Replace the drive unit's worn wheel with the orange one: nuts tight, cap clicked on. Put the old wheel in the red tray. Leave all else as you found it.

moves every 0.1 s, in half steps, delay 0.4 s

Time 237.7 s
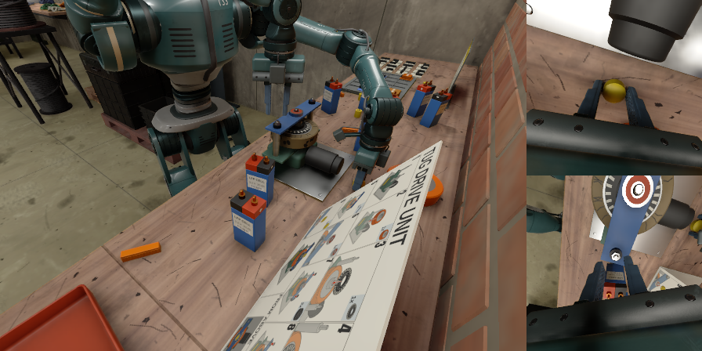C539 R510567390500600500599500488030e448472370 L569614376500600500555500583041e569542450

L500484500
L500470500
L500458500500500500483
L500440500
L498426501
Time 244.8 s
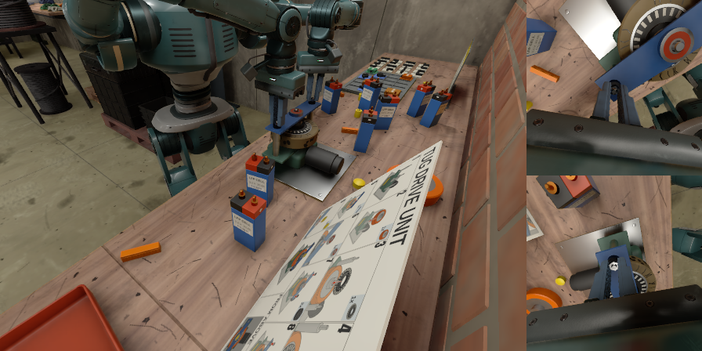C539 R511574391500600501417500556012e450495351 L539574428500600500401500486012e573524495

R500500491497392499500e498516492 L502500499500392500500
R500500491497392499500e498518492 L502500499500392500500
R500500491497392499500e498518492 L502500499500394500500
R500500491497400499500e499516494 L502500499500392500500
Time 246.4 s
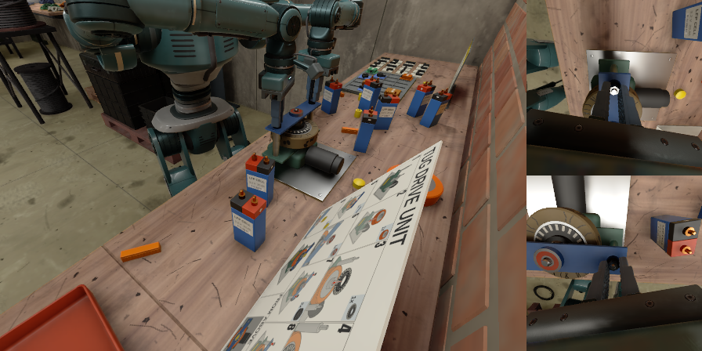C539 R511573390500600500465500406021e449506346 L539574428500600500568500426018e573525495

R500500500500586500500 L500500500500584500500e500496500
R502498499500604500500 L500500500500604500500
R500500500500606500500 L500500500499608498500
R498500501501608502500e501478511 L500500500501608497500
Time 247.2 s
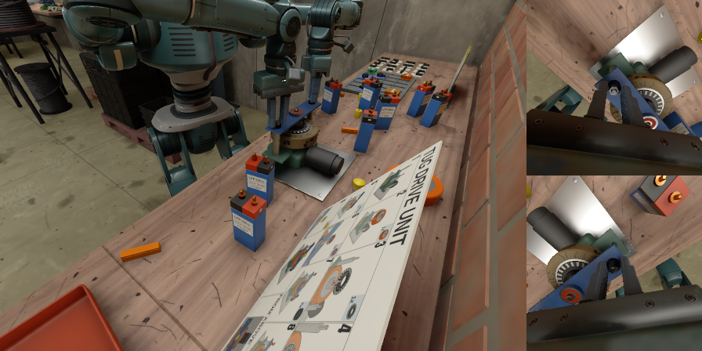C539 R511574390500600500407500462021e449503347 L539574428501600500491500400021e573525495

R500498500500606500500e499474514 L500500500500606500500
R501500502501606502500 L500500500500608500500e502498499
R501498502503608501500 L500500500500608500500
R500498500502608499500 L500500500499608498500
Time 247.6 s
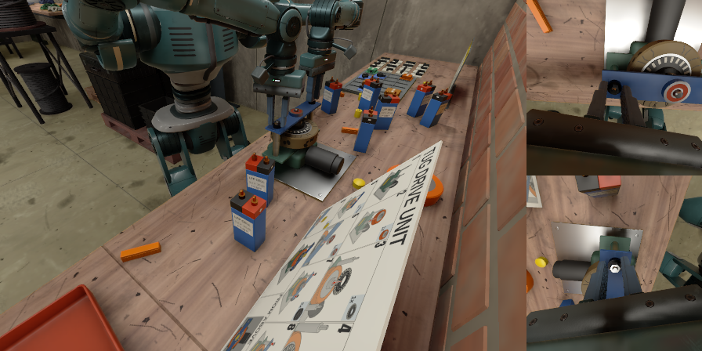C539 R511574390500600500409500540021e450498350 L539574428500600500422500437021e573525495

R498500501500608500500 L500500500499608498500
R501500502501606502500e504468525 L500500500500606500500e500496500
R501500502501608502500 L501500502502608499500
R500500500500608500500 L500500500500608500500
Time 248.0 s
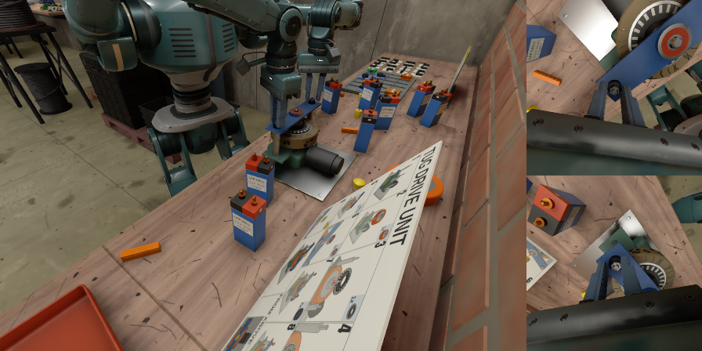C539 R511574390500600500466500594021e450492353 L539574428500600500401500512021e573525495

R498500501501608502500 L500500500500608500500
R500500500501608502500 L500500500500608500500
R501500502499606503500 L500500500500608500500
R501500502501606502500 L500500500502606499500e503496501
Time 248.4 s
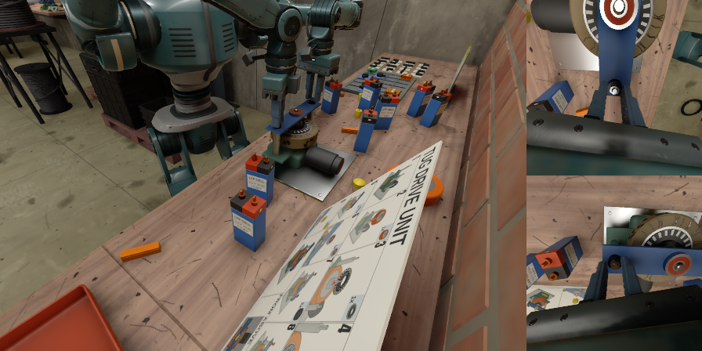C539 R511574390500600500544500590021e450486357 L539574429501600500440500580021e573525495

R500500500500608500500 L500500500501608497500
R498500501501606502500 L500500500500608500500
R499500503501606502500e506472549 L500500500500606500500
R500498500499606503500 L500500500500606500500
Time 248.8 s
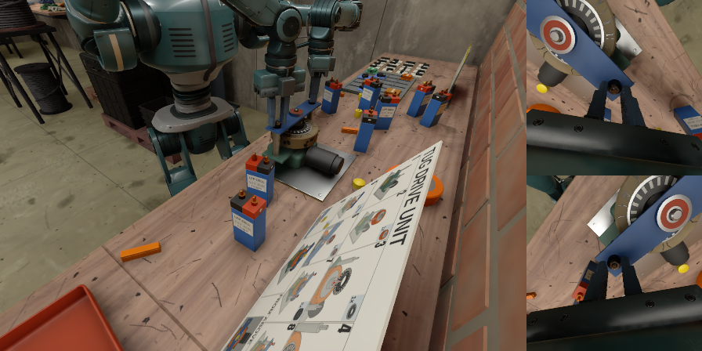C539 R511574390500600500595500530021e451480364 L539574428500600500516500599021e573526495

R500498500499600503500 L500500500500600500500e501498502
R500500500500562500500 L500500500500562500500
L500500500500524500500
L500500500
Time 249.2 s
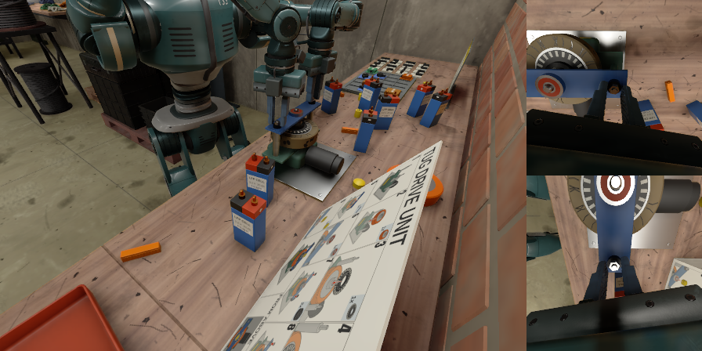C539 R511574390500600500588500452021e452473373 L539574428500600500582500557021e573526495

R500500500500500500479 L500500500500500500479
hold
hold
hold
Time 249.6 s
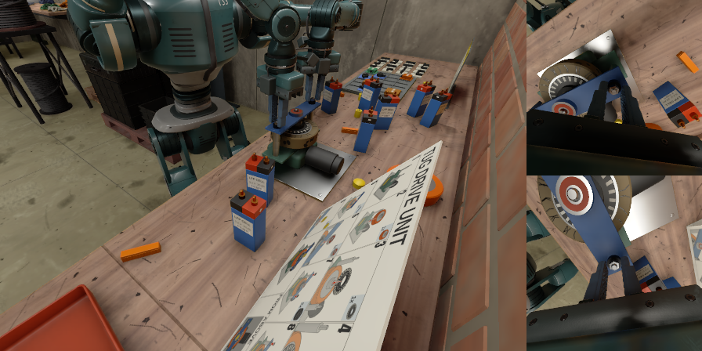C539 R511574390500600500564500423021e453470379 L539574428500600500598500522021e573525495

R500500500500492500500 L502500499500492500500
R500500500500452500500 L502500499500454500500
R500500500500412500500 L502500499500414500500
R500500500500392500500 L502500499500396500500
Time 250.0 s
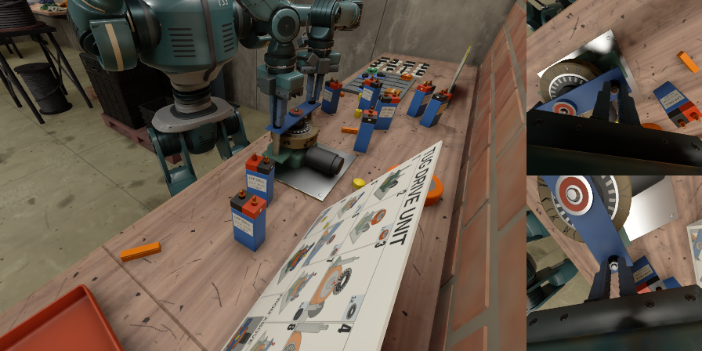C539 R511574390500600500564500423013e453470379 L539574428500600500598500522012e573525495

R500500500502390499500 L502500499500392500500
R499500498501390497500 L502500499500392500500e501494497
R499500498499390498500 L502500499500390500500
R499500498499390498500 L502500499500392500500
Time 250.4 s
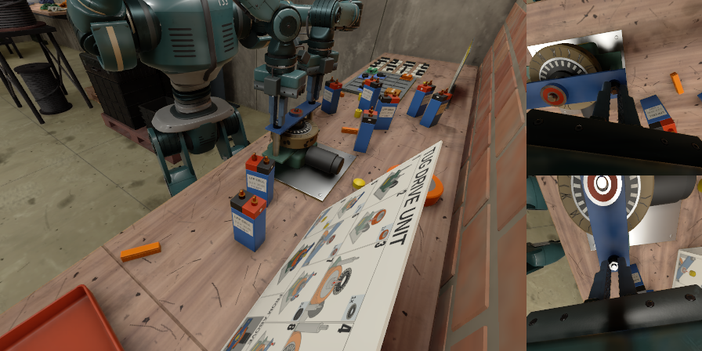C539 R511574390500600500591500458012e453472375 L539574428500600500580500560012e573526495

R499500498500388500500 L502500499500390500500
R499500498500390500500 L502500499500390500500
R498500496499390498500 L502500499500392500500e501494502
R498500496499390498500 L502500499500392500500
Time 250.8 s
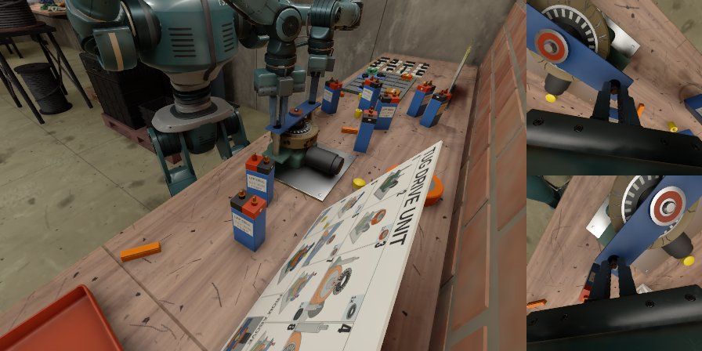C539 R511574390500600500592500538012e451478365 L539574428500600500513500599012e573525495

R498500496500390500500 L502500499500392500500
R500500496500390500500 L502500499500390500500
R499500494500390500500 L502500499500392500500
R499500494499390498500e495524487 L502500499500392500500
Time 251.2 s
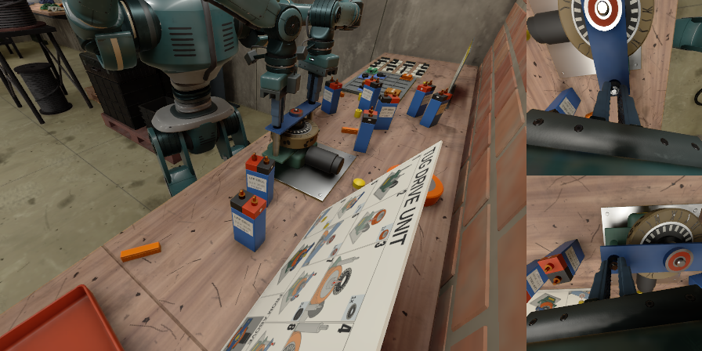C539 R511573390500600500533500594012e450485358 L539574428500600500437500578012e573525495

R499500494497392499500e494508494 L502500499500392500500e499494503
R499500494497390499500e498522488 L502500499500392500500
R499500494497390499500 L502500499500390500500
R498500492497390499500 L502498499500390500500
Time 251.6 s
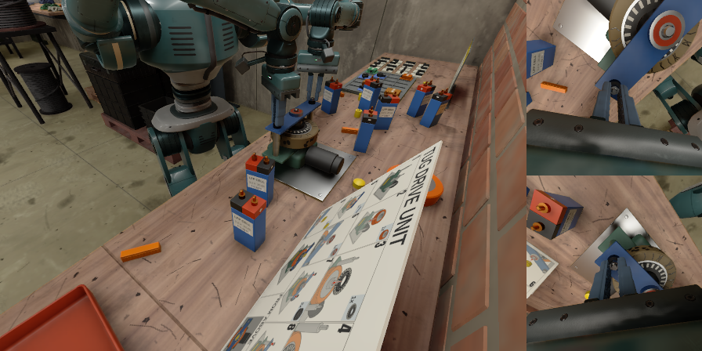C539 R511573391500600501452499588012e450493352 L539573428500600500400500509012e573525495

R498500492497390499500 L502498499500390500500
R500500491497390499500 L502498499500392500500
R500500491497388499500e499516494 L502498499500392500500
R500500491497388499500e496512493 L502498499500390500500e499494503
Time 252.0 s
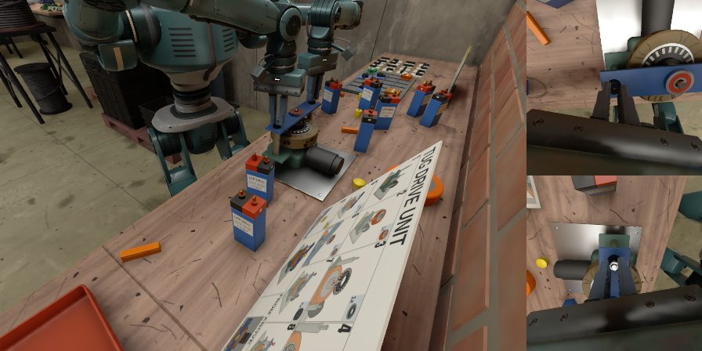C539 R511573391500600501403500525012e450498350 L539573428500600500425500434012e573524495

R500500491497390499500e499516494 L502498499500390500500
R500500491497390499500e499516494 L502498499500390500500
R500500491497398499500e497510495 L502498499500400500500
R500500491497436499500 L502498499500436500500
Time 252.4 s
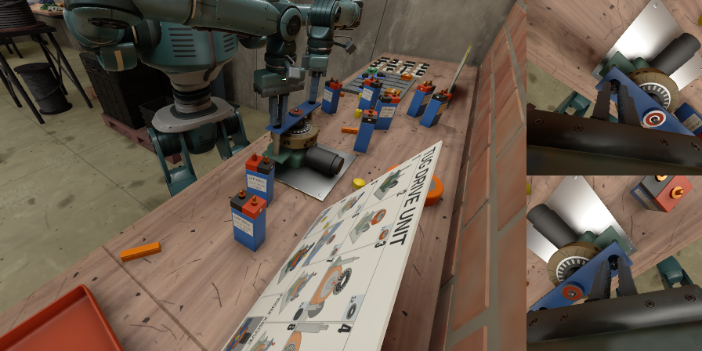C539 R511573391500600501417501445012e449503347 L539573428500600500495500400012e573525495

R500500491497476499500 L502500499500476500500
hold
L502500499500498500500
hold
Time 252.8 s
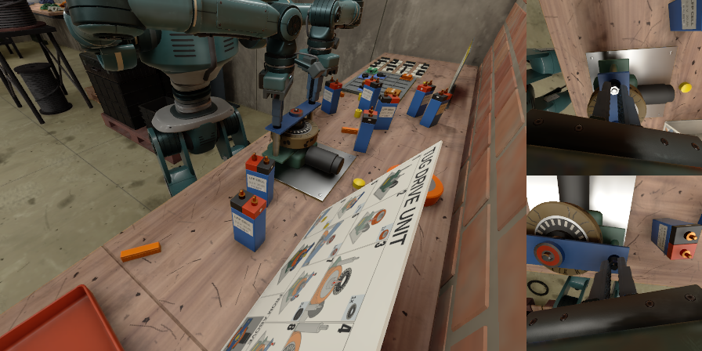C539 R511573391500600501478501402012e449506346 L539573428500600500564500423012e573524495

R500500491498502501510 L502500499500500500510
R500500491498502501509 L502500499500500500509
hold
R500500500497502499500
R500500500497510499500 L500498500500508500500
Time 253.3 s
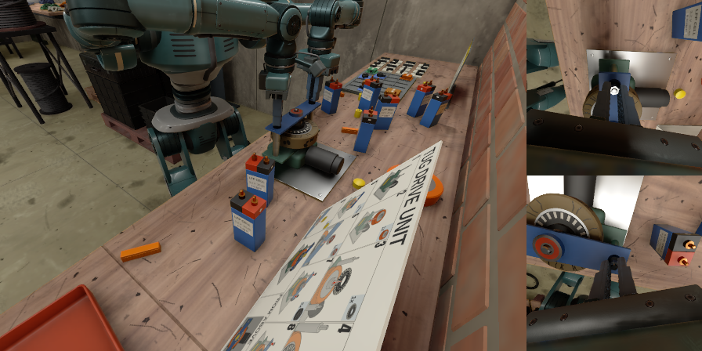C539 R511573391500600501483501401012e449507346 L539573428500600500568500426012e573524495

R500500500500546500500 L500500500502544499500
R500500500500584500500 L500500500502584499500
R502500499500604500500 L500500500500604500500
R500500500501608502500 L500500500500608500500
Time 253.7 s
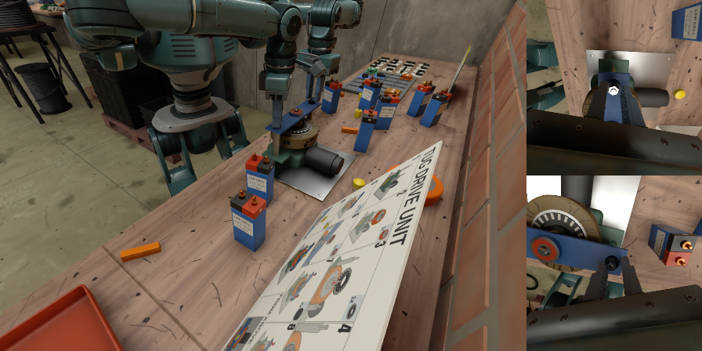C539 R511573390500600500483500402022e449507346 L539573428500600500568500426021e573524495

R500500500501608502500e500476509 L500500500500608500500e500496500
R500500500500606500500 L500500500500608500500
R501500502500608500500 L500500500499608498500
R499500503500608500500 L500500500499608498500
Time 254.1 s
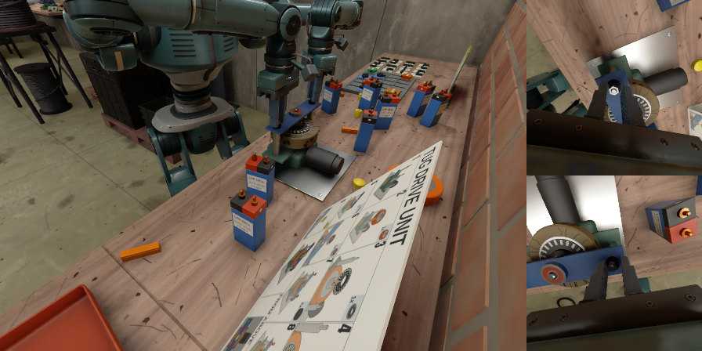C539 R511573390500600500435500424021e449505347 L539573428500600500522500402021e573524495

R500500500500606500500 L500500500500606500500
R500500500502608499500e499474512 L500500500500608500500
R500500500503608501500 L500500500500608500500
R499500503501606502500 L500500500500606500500e502496499
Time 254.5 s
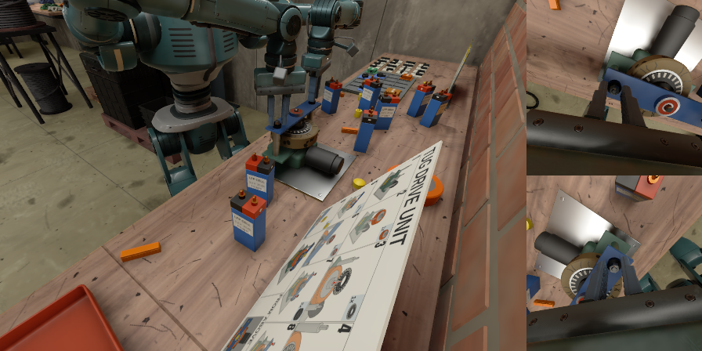C539 R511573390500600500400500494021e449500349 L539573428501600500444500417021e573524495

R501500502500606500500 L500500500502606499500
R500500500500608500500 L500500500499608498500
R498500501501608502500e502470520 L500500500500608500500
R501498502501606502500 L500500500500606500500
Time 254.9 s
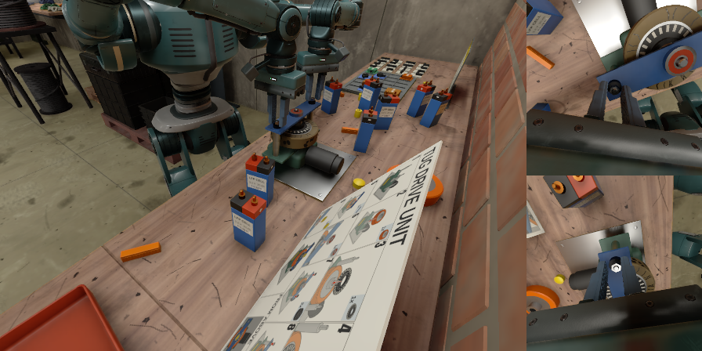C539 R511573390500600500427500568021e449495351 L539573428500600500402500483021e573525495

R500498500500608500500 L500500500500608500500
R500500500500608500500 L500500500500608500500e502496499
R498500501501608502500 L500500500500608500500
R501500502501606502500e505468534 L500500500500608500500
